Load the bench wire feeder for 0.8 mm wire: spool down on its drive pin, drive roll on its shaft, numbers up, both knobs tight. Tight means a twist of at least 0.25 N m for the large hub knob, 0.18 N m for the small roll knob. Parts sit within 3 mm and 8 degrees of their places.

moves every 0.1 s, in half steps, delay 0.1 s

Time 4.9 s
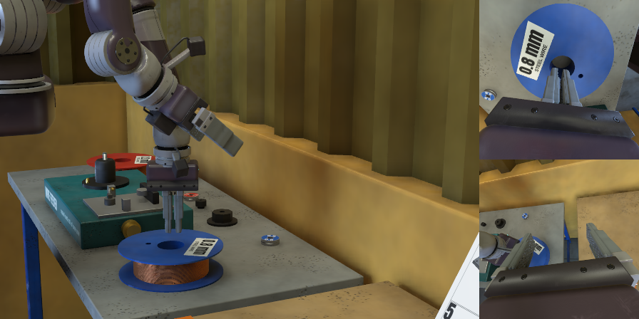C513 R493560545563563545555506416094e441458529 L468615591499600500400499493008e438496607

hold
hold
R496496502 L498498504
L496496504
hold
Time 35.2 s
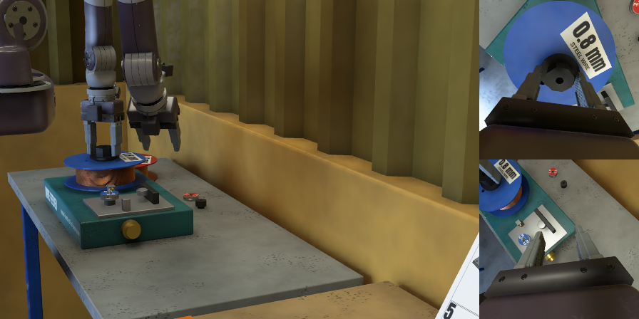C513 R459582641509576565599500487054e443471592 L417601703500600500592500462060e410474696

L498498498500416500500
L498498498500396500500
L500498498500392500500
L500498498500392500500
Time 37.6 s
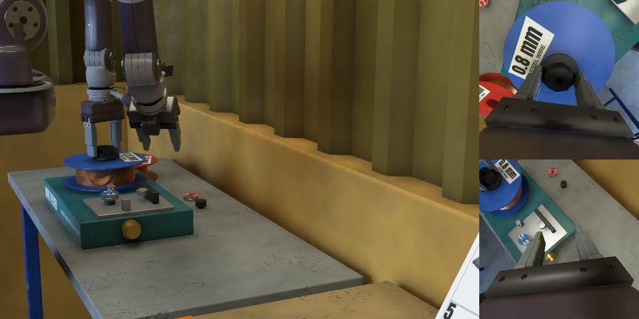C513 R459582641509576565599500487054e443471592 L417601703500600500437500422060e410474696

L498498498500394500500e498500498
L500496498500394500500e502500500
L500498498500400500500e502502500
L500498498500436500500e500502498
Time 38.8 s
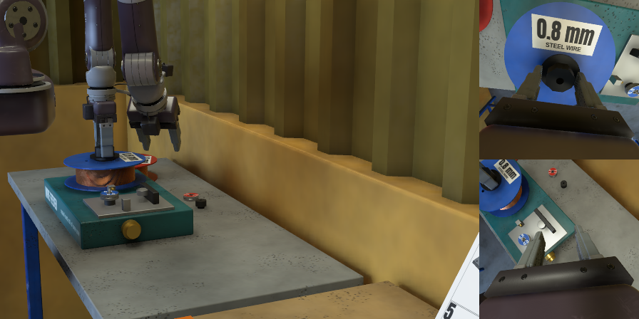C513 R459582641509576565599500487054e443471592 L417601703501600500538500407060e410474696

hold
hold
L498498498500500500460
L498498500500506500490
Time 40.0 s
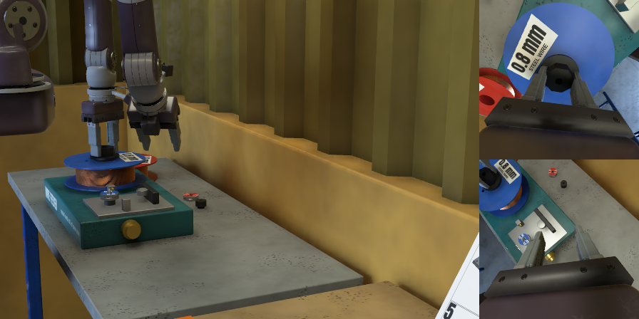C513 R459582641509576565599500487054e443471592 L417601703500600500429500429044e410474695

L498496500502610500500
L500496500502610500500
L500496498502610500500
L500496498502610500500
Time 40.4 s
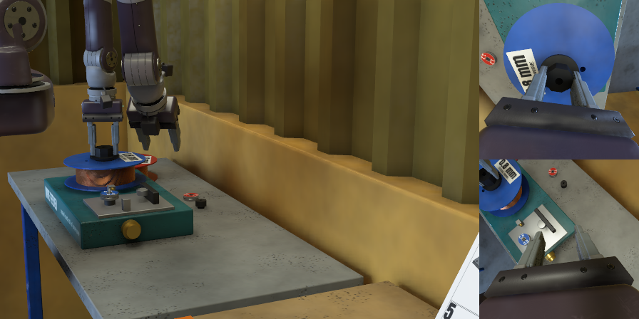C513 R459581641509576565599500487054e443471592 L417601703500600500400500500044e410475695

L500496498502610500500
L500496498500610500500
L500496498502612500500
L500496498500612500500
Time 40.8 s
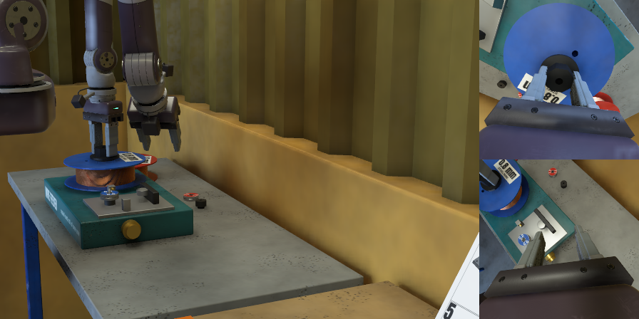C513 R459582642509576565599500487054e443471592 L417601703500600500429500570044e410474695

L500496498500610500500
L500496498500610500500
L500496498502610500500
L500496498502610498500
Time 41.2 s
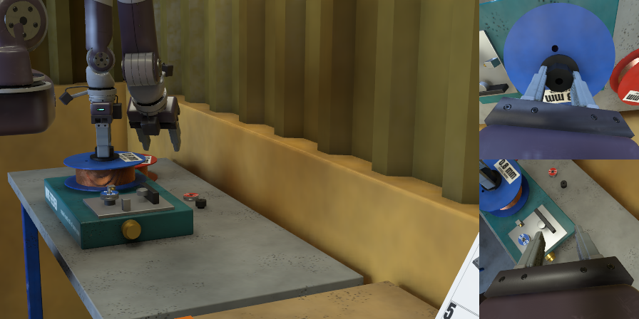C513 R459582641509576565599500487054e443471592 L417601703500600500501500600044e410474696

L500496496500608498500
L500496496500608500500
L500496496502608498500
L500496496500608498500
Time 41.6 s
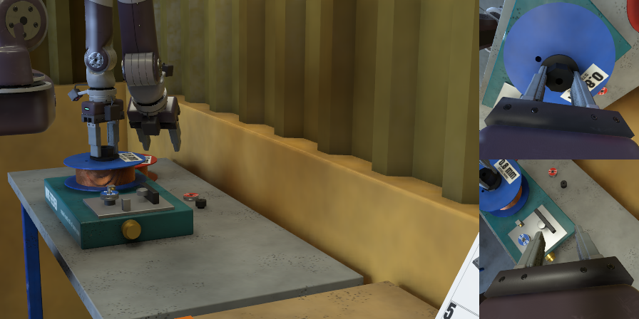C513 R459582642509576565599500487054e443471592 L417601703500600500572500570044e410474696

L500496496500608498500
L500496496500608498500
L500494496500608498500
L500494496500600498500
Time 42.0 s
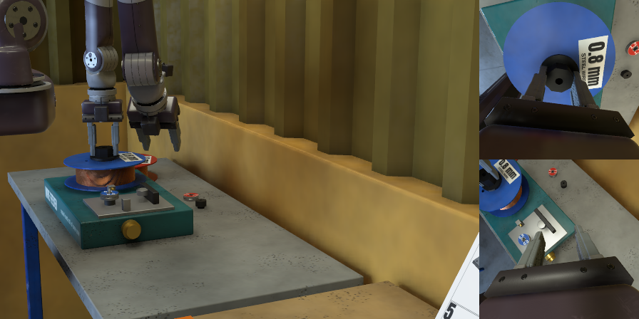C513 R459582641509576565599500487054e443471592 L417602703500600500600500499044e410474696

L500494496500564498500
L500494496500524498500
hold
hold
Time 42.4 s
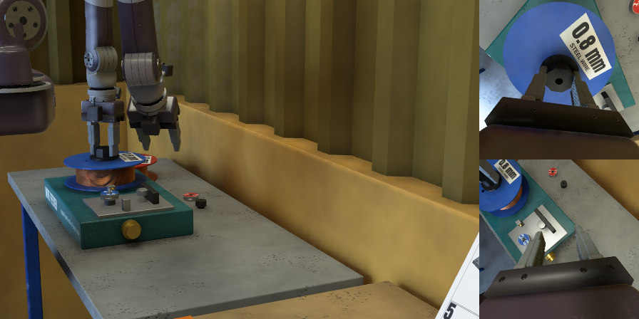C513 R459582641509576565599500487054e443471592 L417602703500600500592500461044e410474696

L500494496500500498516
hold
hold
hold
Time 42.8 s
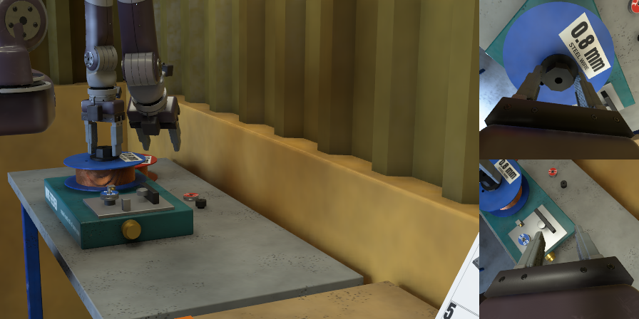C513 R459582641509576565599500487054e443471592 L417601703500600500592500461060e410474695

L498500498500476500500
L498500498500434500500
L498498498500402500500
L498498498500392500500
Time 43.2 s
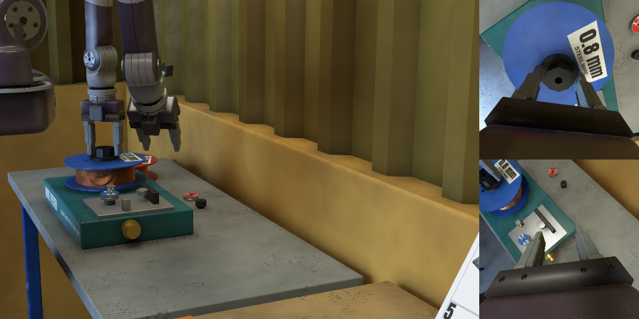C513 R459582641509576565599500487054e443471592 L417601703500600500599500490060e410474696

L498498496500392500500
L498498496500392500500
L498498496500392500500
L498498498500392500500
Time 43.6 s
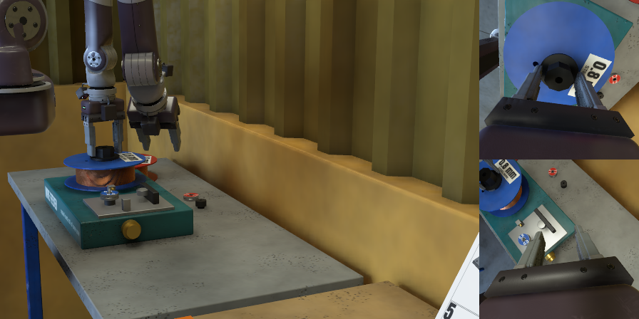C513 R459582641509576565599500487054e443471592 L417601703500600501577499564060e410474695

L498500498500392500500
L498500498500392500500
L498498496500394500500
L498498496500394500500
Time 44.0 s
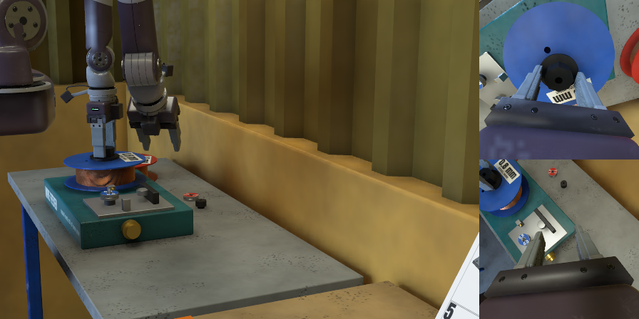C513 R459582641509576565599500487054e443471592 L417601703500600501509499600060e410474695

L498498498500392498500
L498498498500392498500
L498498498500392500500
L498500496498392500500
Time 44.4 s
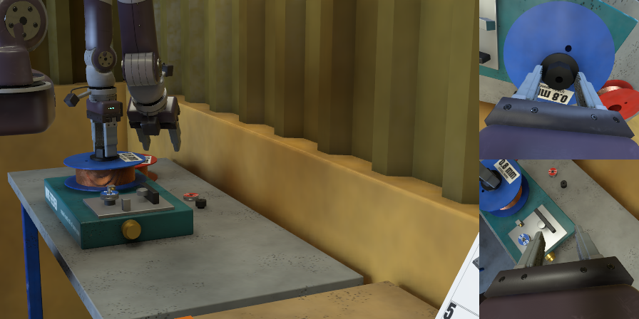C513 R459582641509576565599500487054e443471592 L417601703501600501436500577060e410474695

L498500496500392500500
L496498496500394498500
L496498498500394500500
L498498498500394500500
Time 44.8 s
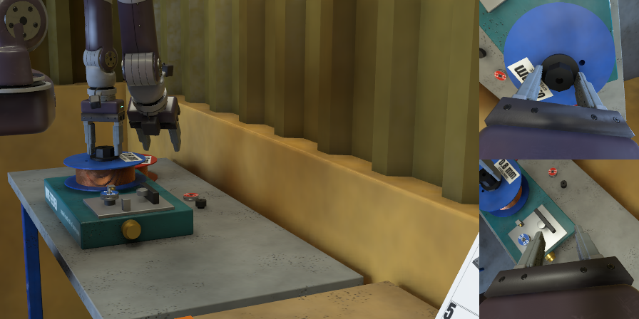C513 R459582641509576565599500487054e443471592 L417601703500600501400500509060e410474695

L500498500500392500500
L500498498500392500500
L500496498500392500500
L498498498500392500500
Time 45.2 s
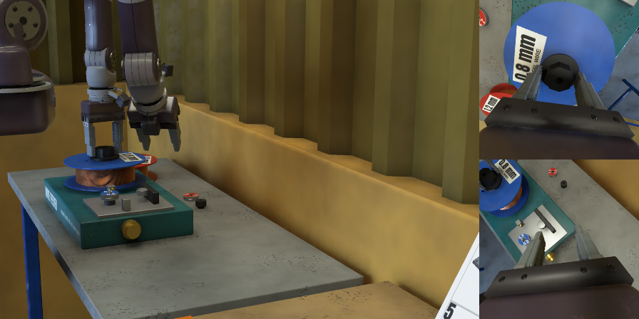C513 R459582641509576565599500487054e443471592 L417601703500600500423500436060e410474695

L498498498500392500500
L498498498500394500500
L498498498500394500500
L498498498500392500500
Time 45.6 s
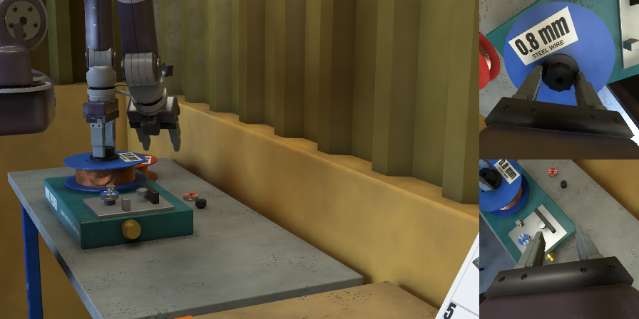C513 R459582641509576565599500487054e443471592 L417601703500600500490500400060e410474696

L498498498502416500500
L498498498502458500500
hold
hold
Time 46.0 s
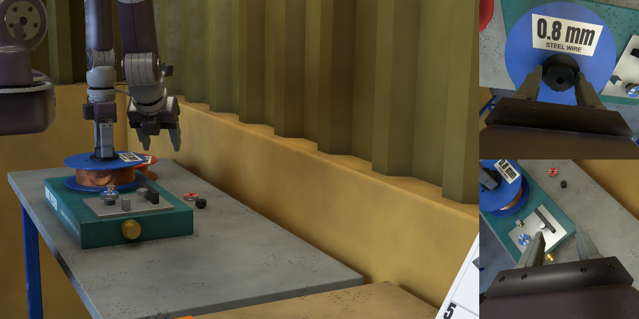C513 R459582641509576565599500487054e443471592 L417601703500600501538500408060e410474696

hold
hold
L500498496
L498498494
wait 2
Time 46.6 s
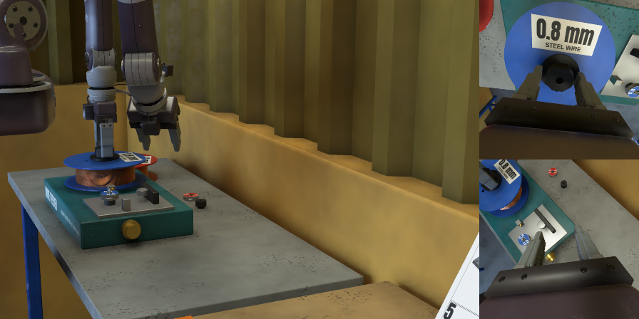C513 R459582641509576565599500487054e443471592 L417601703500600501538501407060e410474695

hold
L498500496500500500460
L498500498500500500460
L500498498500500498460
L500498498500500498490
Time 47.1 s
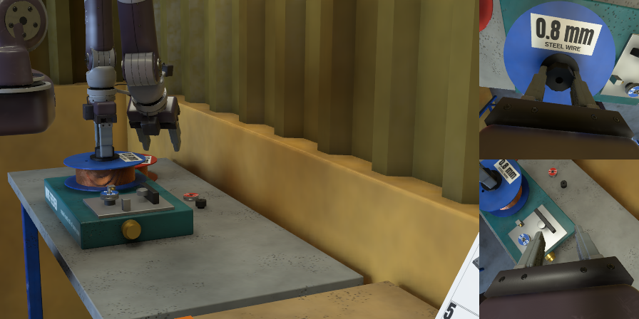C513 R459582641509576565599500487054e443471592 L417601703500600500538500407044e410474695

L500498498500506500490
L500498498500544500490
L500498498500584500500
L500498498500606500500
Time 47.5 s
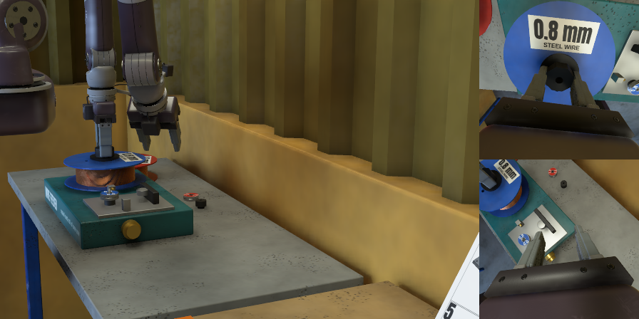C513 R459582641509576565599500487054e443471592 L417601703500600501527500404044e410474695

L500498498500608500500
L500498498500608500500
L500498496500608500500
L500498496500610500500
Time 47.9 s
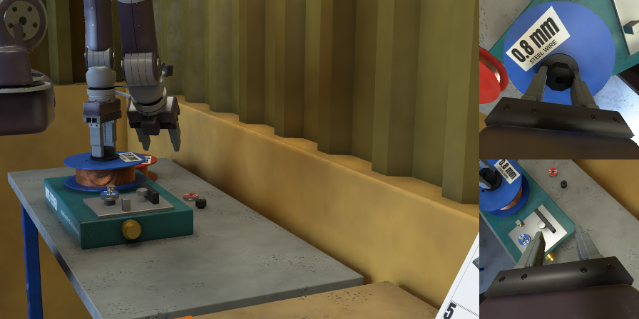C513 R459582641509576565599500487054e443471592 L417601703500600501452501412044e410474695

L500498496500610500500
L500498496500608500500
L500496496502608500500
L500496494502610500500
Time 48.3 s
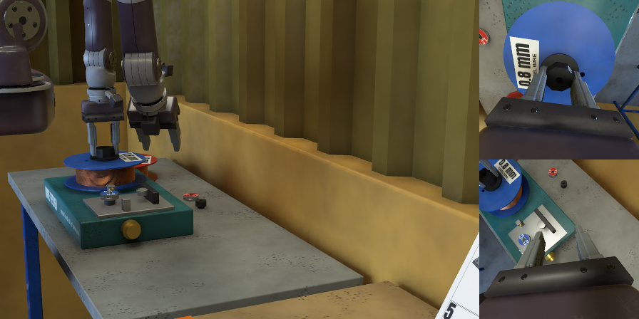C513 R459582641509576565599500487054e443471592 L417601703501600500404501472044e410474695

L500496494502610500500
L498496494502608500500
L498496494500608500500
L498496494500610500500
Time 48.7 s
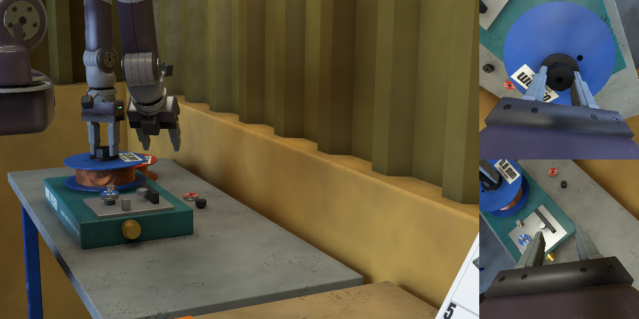C513 R459582642509576565599500487054e443471592 L417601703501600501412500548044e410474695

L498496494500610500500
L498496494500608500500
L498496496502608500500
L498496496502608500500
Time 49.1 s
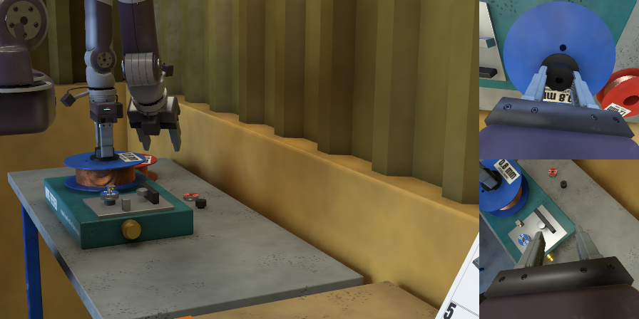C513 R459582642509576565599500487054e443471592 L417601703501600500472500596044e410474695

L498496496502610500500
L498496496502610500500
L498496496502608500500
L498496496502608500500
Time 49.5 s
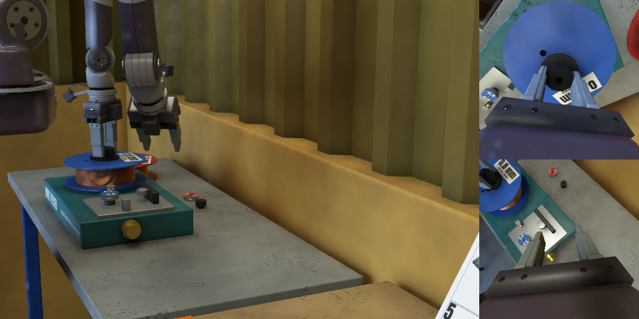C513 R459582642509576565599500487054e443471592 L417601703501600500549500587044e410474696

L498496496502608500500
L498496496502610500500
L500496496502610498500
L500496496502610498500
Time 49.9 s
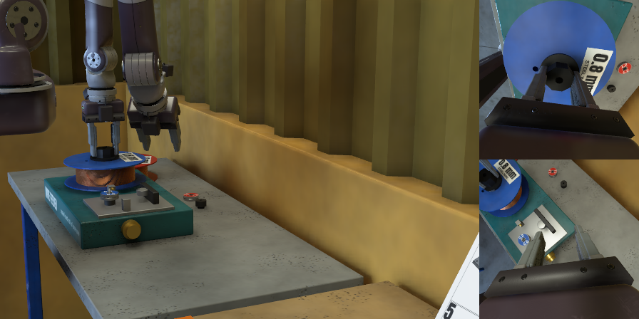C513 R459582642509576565599500487054e443471592 L417602703500600500596500528044e410474696

L500496496502602498500
L500494496502564498500
L500494496500526498500
hold
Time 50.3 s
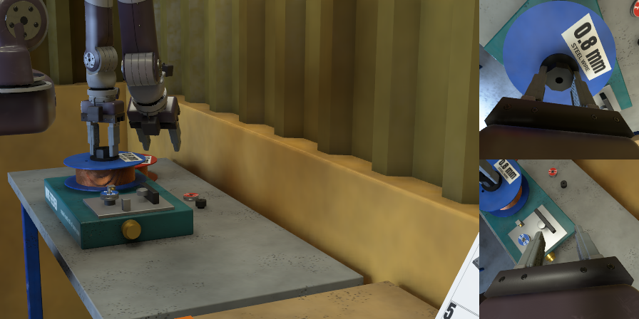C513 R459582642509576565599500487054e443471592 L417602703500600500593500462044e410474695

hold
hold
L500494496500498498516
hold
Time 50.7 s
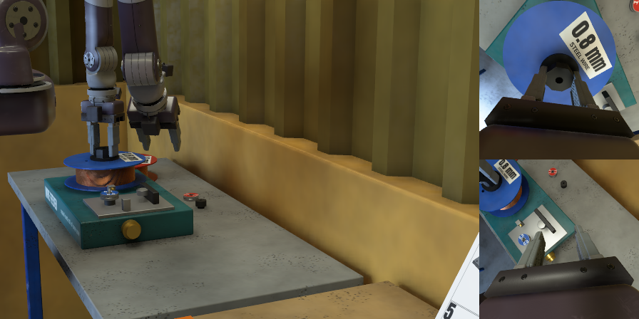C513 R459582641509576565599500487054e443471592 L417602703500600500592500460044e410474695

hold
hold
L500500500500492500500
L500500498500456500500
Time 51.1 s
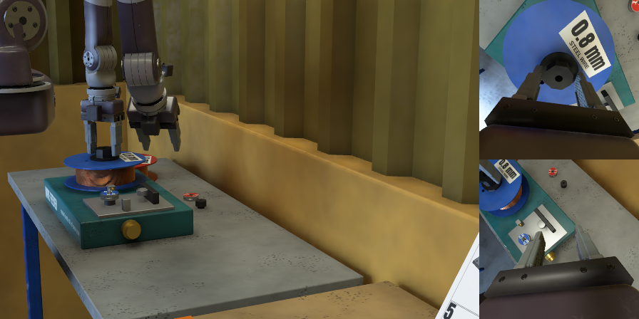C513 R459582641509576565599500487054e443471592 L417601703500600500592500461060e410474695

L500498498500416500500
L500496498500396500500
L498498496500392500500
L498500496500392500500
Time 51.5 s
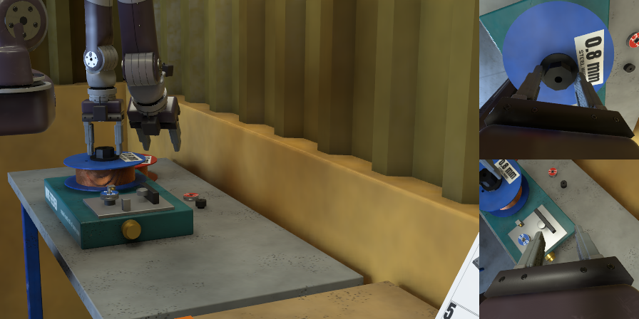C513 R459582641509576565599500487054e443471592 L417601703501600500600499509060e410474695

L498498498500392500500
L498498498500392500500
L498498498500392500500
L498500498500392500500
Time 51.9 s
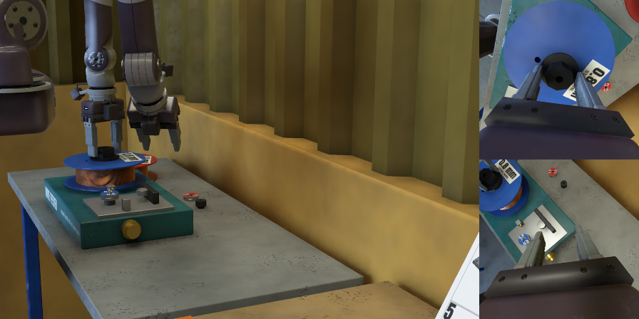C513 R459582641509576565599500487054e443471592 L417601703501600500571499570060e410474695

L498498498500392500500
L498498496500392500500
L498498496500394500500
L498500498500394498500
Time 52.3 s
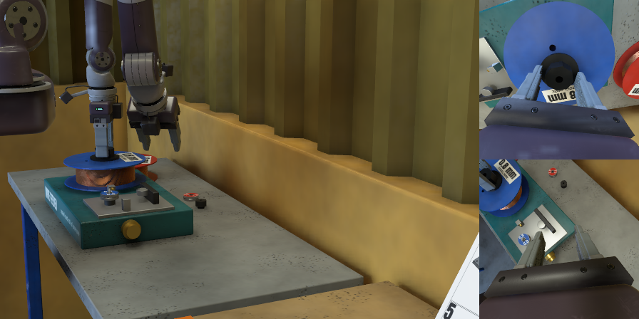C513 R459582641509576565599500487054e443471592 L417601703500600501490499600060e410474695

L498500498500392498500
L496498498500392500500
L496498496498392500500
L498498496500392500500
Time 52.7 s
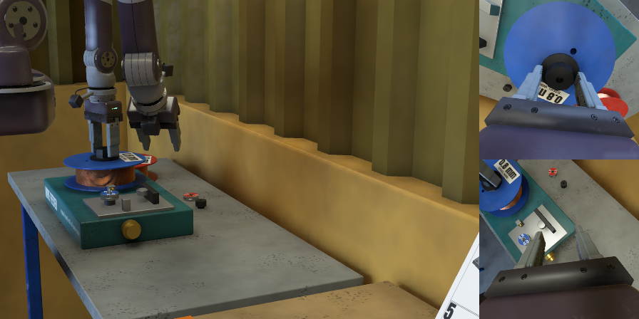C513 R459582641509576565599500487054e443471592 L417601703500600501423500564060e410474695

L498498496500394500500
L498498498500394500500
L498498500500392500500
L500498500500392500500
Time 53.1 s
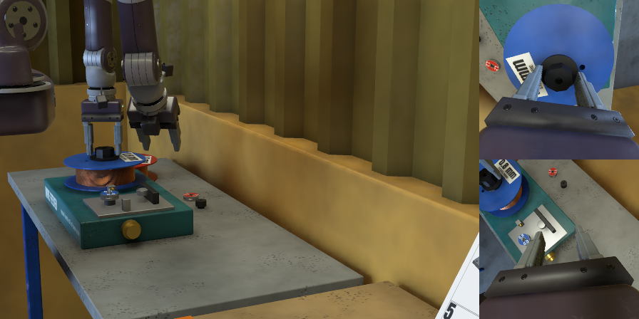C513 R459582641509576565599500487054e443471592 L417601703500600500400500491060e410474695

L500498498500394500500
L498498498500394500500
L498498498500392500500
L498498498500392498500
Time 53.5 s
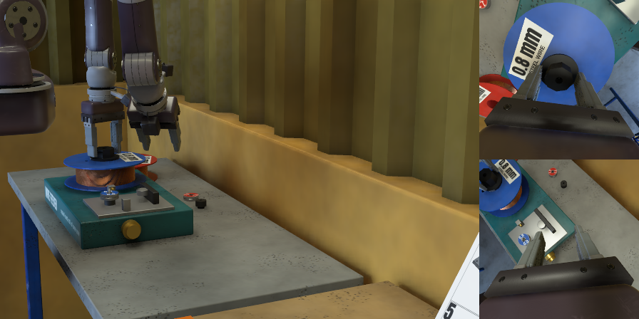C513 R459582641509576565599500487054e443471592 L417601703500600500429500430060e410474695

L500496498502392498500
L498498498502392500500
L498498496500400500500
L498498496500436500500
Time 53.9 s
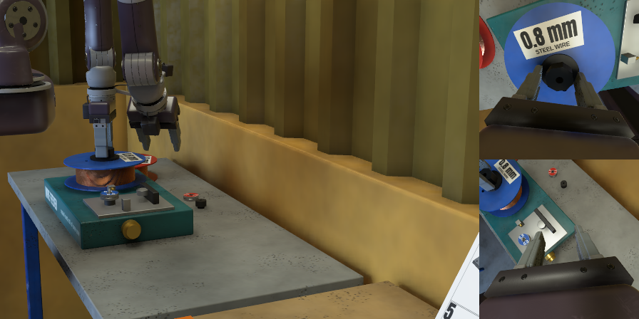C513 R459582641509576565599500487054e443471592 L417601703501600501510501400060e410474695

L498498498500476500500
hold
hold
L500498496500502500460
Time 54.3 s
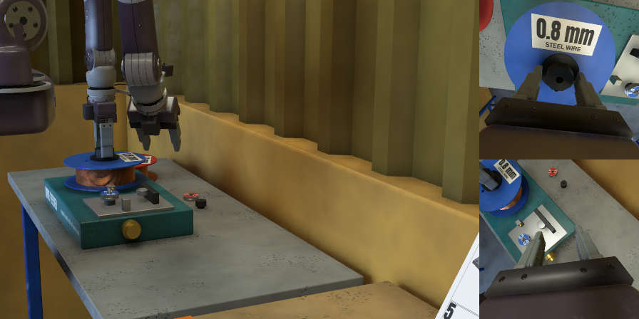C513 R459582641509576565599500487054e443471592 L417601703500600500538500407060e410474695

L500498496500502500460
L498498498500500500460
L498498498500500500490
L498498498500508500490
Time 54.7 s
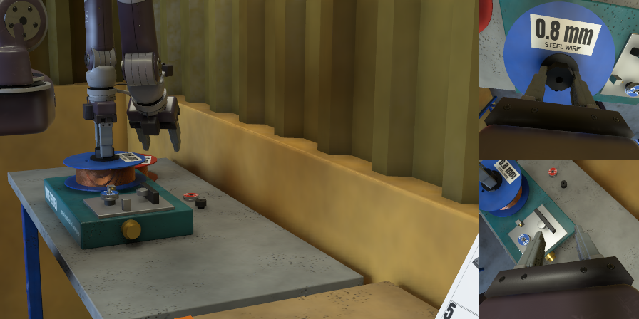C513 R459582641509576565599500487054e443471592 L417601703500600500537500407044e410474695

L498498498500544500490
L498498498500584500500
L500498498500606500500
L500498498500610500500
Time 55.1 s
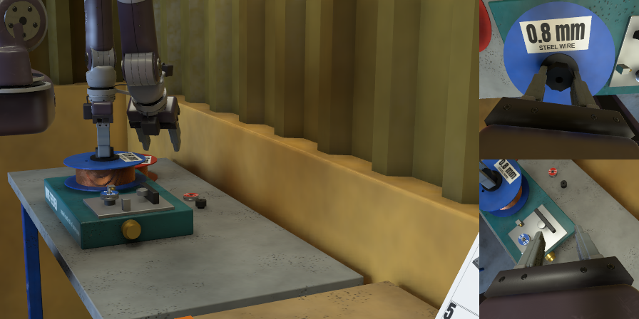C513 R459582641509576565599500487054e443471592 L417601703500600500508500400044e410474695

L500498498500610500500
L500498496502610500500
L500498496502610500500
L500498496502610500500
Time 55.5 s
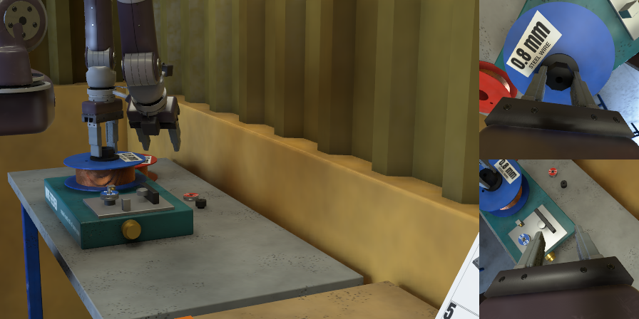C513 R459582641509576565599500487054e443471592 L417601703500600500436500423044e410474695

L500498496502610500500
L500498496502610500500
L500498496502610500500
L500498496502610500500
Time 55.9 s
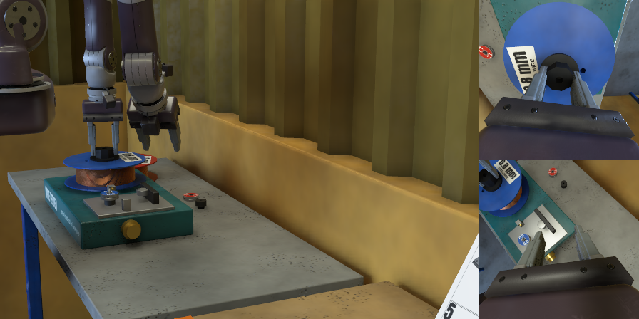C513 R459582641509576565599500487054e443471592 L417601703500600500400500491044e410474695

L500498496502612500500
L500498496502612500500
L500498494500610500500
L498496494500610500500
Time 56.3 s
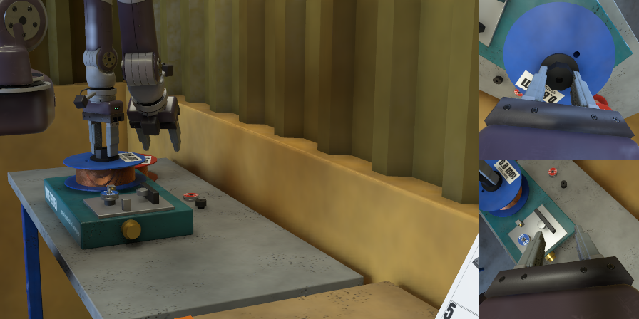C513 R459582642509576565599500487054e443471592 L417601703500600500424500565044e410474695

L498496496500610500500
L498496496500610500500
L498496496502610500500
L498496496502610500500
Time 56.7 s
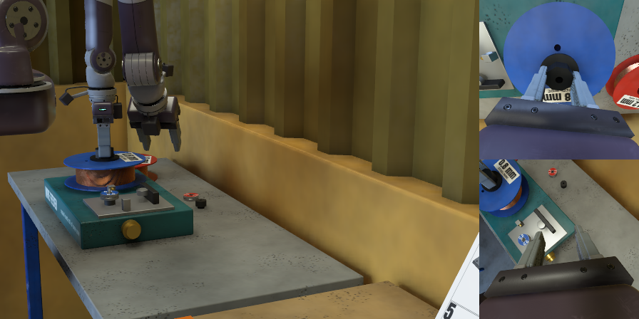C513 R459582641509576565599500487054e443471592 L417601703501600500492500600044e410474696

L498496496502610500500
L498496496502610500500
L500496496502610500500
L500496496502610500500
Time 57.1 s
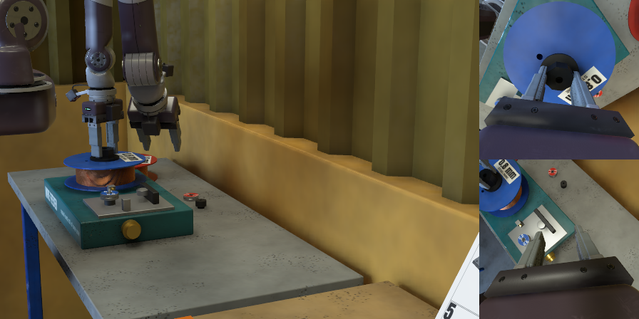C513 R459582642509576565599500487054e443471592 L417601703500600500565500576044e410474695

L500496496502610500500
L500496496502610498500
L500496496502610498500
L500496496502604498500
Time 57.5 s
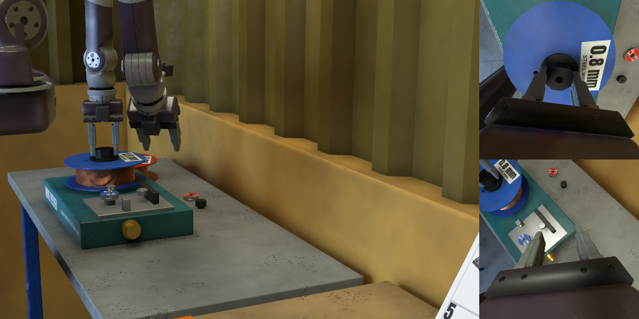C513 R459582642509576565599500487054e443471592 L417601703500600500600500508044e410474695

L500496496500568498500
hold
hold
hold
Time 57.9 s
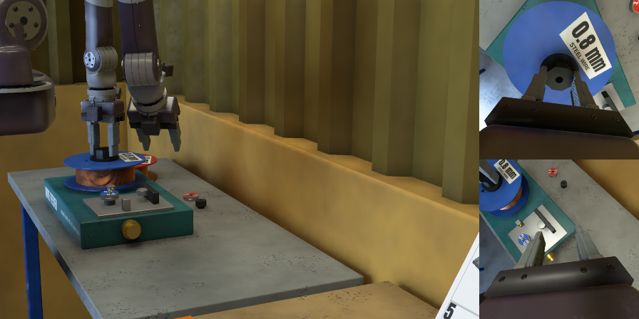C513 R459582641509576565599500487054e443471592 L417602703500600500592500460044e410474695

L500496494500500498516
hold
hold
hold
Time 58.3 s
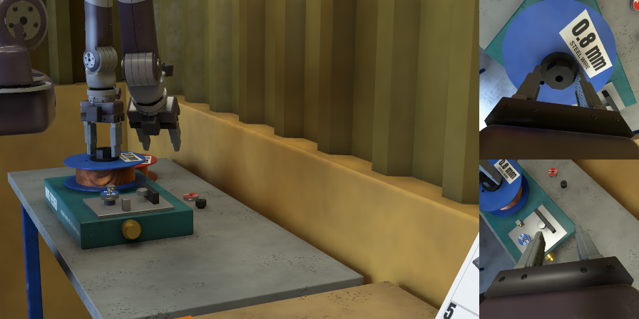C513 R459582641509576565599500487054e443471592 L417601703500600500592500460060e410474695

L500498500500494500500
L498498500500458500500
L498498498500416500500
L498498498500394500500
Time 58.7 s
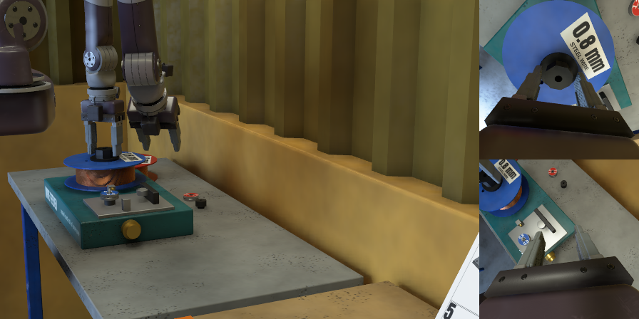C513 R459582641509576565599500487054e443471592 L417601703500600500596500471060e410474695

L500498498500392500500
L500498498500392500500
L498498496500392500500
L498500496500392500500
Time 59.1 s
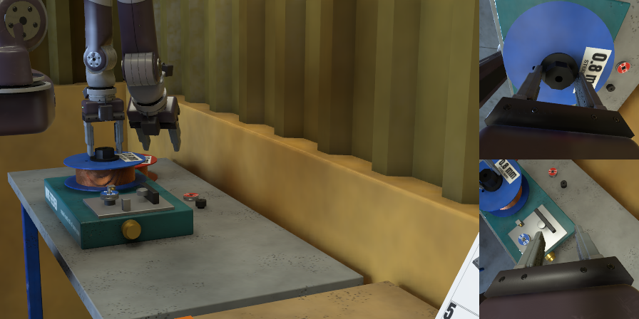C513 R459582641509576565599500487054e443471592 L417601703501600500589499546060e410474695

L498500498500392500500
L498498498500392500500
L498498498500394500500
L498498496500394500500
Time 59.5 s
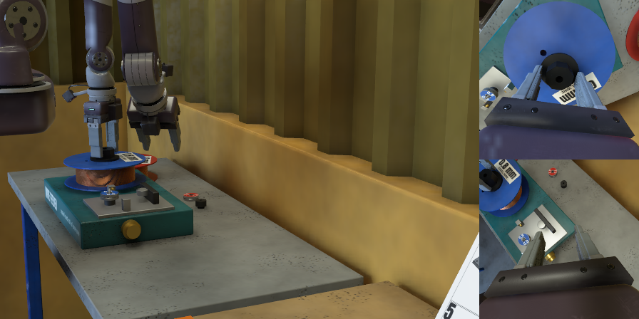C513 R459582641509576565599500487054e443471592 L417601703501600501530499596060e410474695

L498498496500392500500
L498498498500392500500
L496500498500392498500
L496500498500394498500
